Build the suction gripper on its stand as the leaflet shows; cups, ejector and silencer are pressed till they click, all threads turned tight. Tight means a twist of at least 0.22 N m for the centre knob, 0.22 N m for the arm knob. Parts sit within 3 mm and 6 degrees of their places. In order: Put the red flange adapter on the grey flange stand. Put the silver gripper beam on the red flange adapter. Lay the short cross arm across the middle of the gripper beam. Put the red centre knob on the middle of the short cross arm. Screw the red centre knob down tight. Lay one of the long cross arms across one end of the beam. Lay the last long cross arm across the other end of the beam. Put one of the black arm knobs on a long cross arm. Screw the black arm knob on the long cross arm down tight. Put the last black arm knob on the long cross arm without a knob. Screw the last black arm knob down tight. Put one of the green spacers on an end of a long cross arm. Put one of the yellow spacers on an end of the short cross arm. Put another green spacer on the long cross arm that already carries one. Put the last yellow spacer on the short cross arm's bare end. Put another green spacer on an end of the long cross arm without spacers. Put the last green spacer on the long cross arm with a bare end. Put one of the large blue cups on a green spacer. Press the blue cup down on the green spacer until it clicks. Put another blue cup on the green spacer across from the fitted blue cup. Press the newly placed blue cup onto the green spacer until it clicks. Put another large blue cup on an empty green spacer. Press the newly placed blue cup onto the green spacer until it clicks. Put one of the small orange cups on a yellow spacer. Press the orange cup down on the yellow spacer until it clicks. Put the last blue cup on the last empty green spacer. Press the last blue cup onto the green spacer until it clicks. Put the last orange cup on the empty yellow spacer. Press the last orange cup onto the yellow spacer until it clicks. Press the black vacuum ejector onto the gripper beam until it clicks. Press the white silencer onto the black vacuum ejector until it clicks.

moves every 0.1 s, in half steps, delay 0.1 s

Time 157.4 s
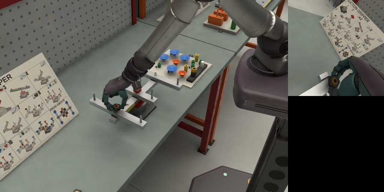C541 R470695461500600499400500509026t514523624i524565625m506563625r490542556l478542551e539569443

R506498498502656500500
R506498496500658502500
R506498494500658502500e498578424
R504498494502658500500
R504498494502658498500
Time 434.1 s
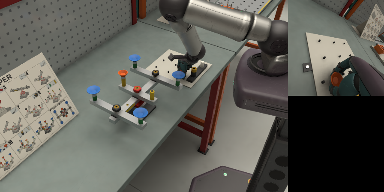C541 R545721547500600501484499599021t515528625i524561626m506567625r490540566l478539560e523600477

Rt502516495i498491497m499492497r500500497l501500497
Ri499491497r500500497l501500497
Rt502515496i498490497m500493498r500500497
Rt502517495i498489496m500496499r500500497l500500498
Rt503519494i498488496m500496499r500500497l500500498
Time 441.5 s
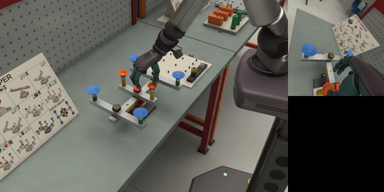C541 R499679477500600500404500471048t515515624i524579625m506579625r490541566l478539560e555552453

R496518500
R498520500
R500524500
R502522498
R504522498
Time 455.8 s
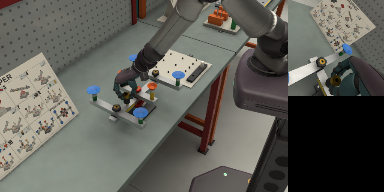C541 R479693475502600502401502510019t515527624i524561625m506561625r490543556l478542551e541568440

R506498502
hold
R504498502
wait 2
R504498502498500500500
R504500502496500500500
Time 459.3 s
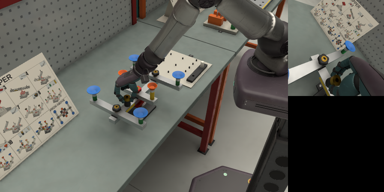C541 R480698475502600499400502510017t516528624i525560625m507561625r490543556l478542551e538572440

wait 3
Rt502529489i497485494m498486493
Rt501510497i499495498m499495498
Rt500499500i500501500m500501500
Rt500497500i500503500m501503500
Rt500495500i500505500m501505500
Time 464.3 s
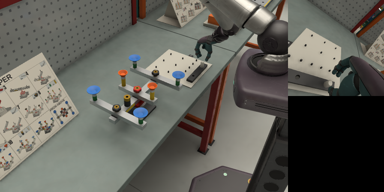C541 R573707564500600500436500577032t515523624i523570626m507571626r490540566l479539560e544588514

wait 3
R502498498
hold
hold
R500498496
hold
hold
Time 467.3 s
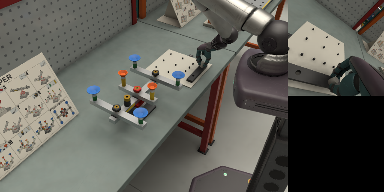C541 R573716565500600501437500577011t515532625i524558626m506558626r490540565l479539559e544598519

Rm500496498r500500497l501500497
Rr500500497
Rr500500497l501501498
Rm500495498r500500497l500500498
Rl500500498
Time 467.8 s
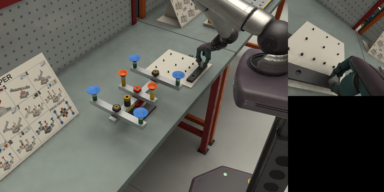C541 R573716565500600501437500577010t515533624i524558626m506558625r490540560l479540554e544598519

Rt501511497i499493498r500501497l500500498
Rl500501498
R502494498i498493497e496500496
R500466496t502512496i498493497r499501499l500501499e497474484
R493432491500498500500l500501499e499440468
R472408472500494500500r500501499e495412441
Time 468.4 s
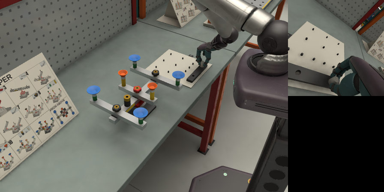C541 R573715565500600501436500577010t514533624i524558626m507558625r490541557l479540552e543597518

R450402448500490500500m499494497r500502499l500501499e489398415
R428410424500486500500t502513496l500501500e484398392
R413420411500482500500e487404381
R405432404500480500500e492410375
R402440400498480500500e500416372
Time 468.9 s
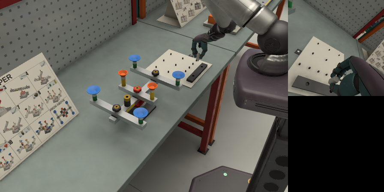C541 R565699557500600501432499574009t515533624i524558626m506557625r490543556l478542551e541579502

R400446398498478500500
R398450396498478500500
R398454396500478500500
R398458396500478500500e537438387
R396462396500478502500e542446395
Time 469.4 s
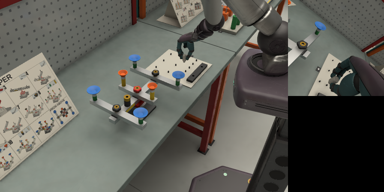C541 R545688538501600501423500563009t515533624i524558626m506557625r490543556l478542551e543563478

R396464396498478502500e546452405
R396468396498478500500
R396468396500478500500
R394472395500478500500
R394474393500478500500
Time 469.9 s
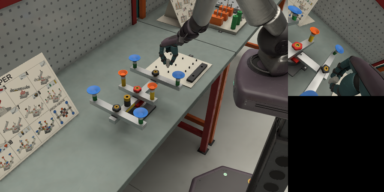C541 R524681517501600501414500551009t515533624i524558626m506557625r490543556l478542551e552554459

R392478393500478500500
R394482393500478502500e517492465
R394488393500478502500e504500470
R394494393498478502500e494508477
R394506393498478500500e479518480
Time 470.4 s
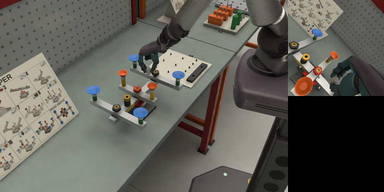C541 R500676494500600501407500536009t515533624i524558626m506557625r490543556l478542551e557550451

R400520400500478500500e466530479
R420540420500482500500e451546466
R448556446500488502500e443558455
R474548472e457548461
R489530489e474532474
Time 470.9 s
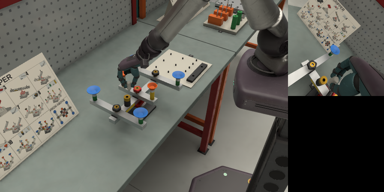C541 R482682476501600501403501524009t515533624i524558626m506557625r490543556l478542551e550557446

Re489514487
R502502500
Ri498492497m500495498
hold
hold
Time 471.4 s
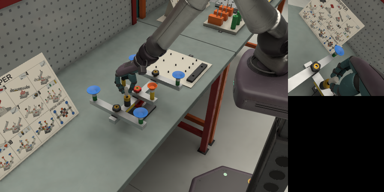C541 R480685475500600501403500523009t515533624i524558626m506557625r490543556l478542551e547560443

hold
R504500502
R504500504
hold
hold
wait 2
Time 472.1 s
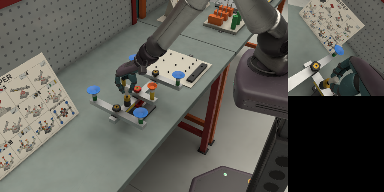C541 R480686475500600501403500523010t515533624i523558626m506557625r490543556l478542551e547561443

R504498500
R504498500498498500500
R504502500
R504506500
R504510502500500500500
R504512502
hold
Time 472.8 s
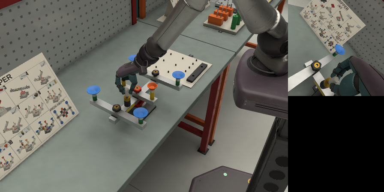C541 R480687475500600500402500522010t515533624i523558626m506557625r490543556l478542551e546561443

R502504500
hold
hold
hold
R504504500t502520493i498488496m500492497
R504510500t503528488i497484493m499488494
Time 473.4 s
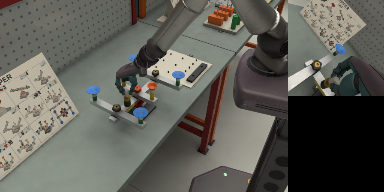C541 R480688475500600500403500522010t515533624i523558626m506557625r490543556l478542551e545562442

R504516502t503529488
R502518502i497483493m499487494
R504520502t505528488
R504522502
hold
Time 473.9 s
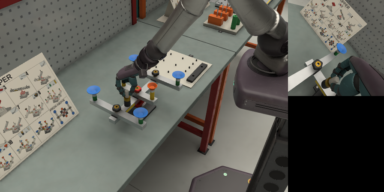C541 R480689475500600500402500522008t513534624i523557625m505556625r490543556l478542551e544564441

Ri497485494m500487493
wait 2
R504512502
R504504502
R504496502
R504490502
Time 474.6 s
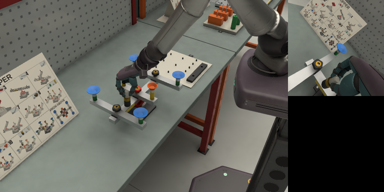C541 R480690475500600500402499522007t513534624i523558625m505556625r490543556l478542551e544564441

R504490502
hold
hold
hold
Rt503522492i498487495m501490495
Rt501507498i499496499m500497499
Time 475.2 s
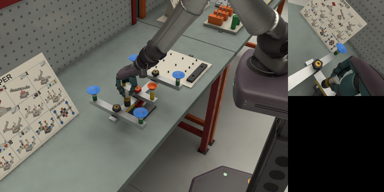C541 R480689475500600500402500522008t514534624i523558626m505556625r490543556l478542551e545563442

R502492500t500499500i500501500m500501500
Rt500497500i499503500m499503500
Rt500495499i500505499m499505499
Rt501490499i500511499m500512499r500498504l501498502
Rt501492500i500509500m501510500r500499503l500499503
Rt501496501i500505500m502507501r500498507l501498506
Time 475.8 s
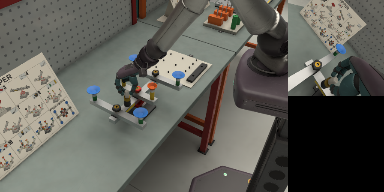C541 R480688475500600500403500522020t514528623i523564625m504563625r490542557l478542551e545563442

Rl500499503
Rr500500504l501498503
Rr500500502l501499503
Rr500500502
hold
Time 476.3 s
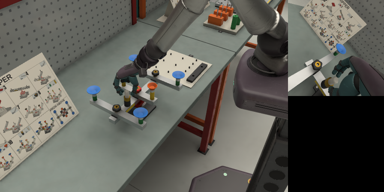C541 R480688475500600500403500522030t515524624i523569625m506570625r490541564l479539557e545563442

Rr500500501
Rr500500501
R502494502l500500501
R502470502e519476516
R506440500e541450535
R520418498e567430545
R540412497e583424547
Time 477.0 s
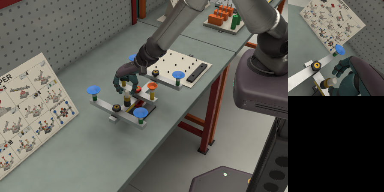C541 R480686475500600500403500522030t515524624i523569625m506570625r490541566l479539560e547560444

R565420493e592428529
R585432491e597436516
R585440489e597442516
R575444490e590450523
R550460496e566464525
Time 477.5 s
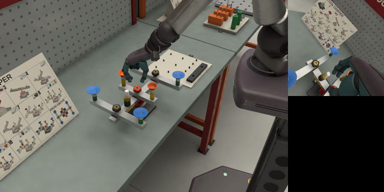C541 R492670473500600500403500522030t515524624i523569625m506570625r490541566l479539560e565546449

R528478498e537480519
Re515492511
hold
R504498500
hold
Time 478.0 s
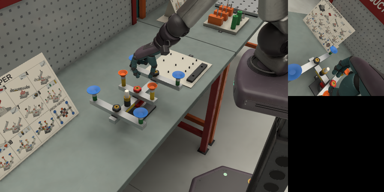C541 R498665473500600500403500522030t515524624i523569625m506570625r490541566l479539560e573542452

hold
hold
hold
hold
hold
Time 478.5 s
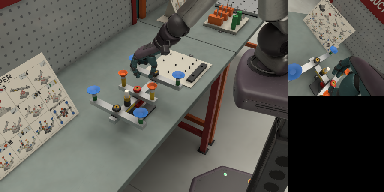C541 R498665473500600500403500522030t515524624i523569625m506570625r490541566l479539560e573541452

hold
hold
hold
hold
hold
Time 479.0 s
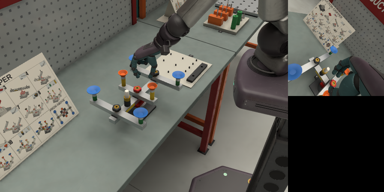C541 R498665473500600500403500522030t515524624i523569625m506570625r490541566l479539560e573541452

done
